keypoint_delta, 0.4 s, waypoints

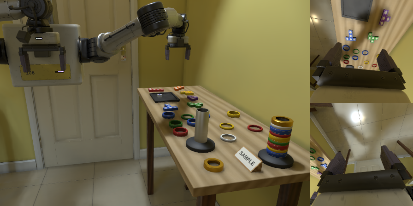R -335 120 725, 0 100 0, -98 0 -20, 94. L 116 146 1217, 0 100 0, 98 0 20, 94. Base. Camera 394, 0 31 95, 100 -1 0

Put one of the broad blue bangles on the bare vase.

B500492487
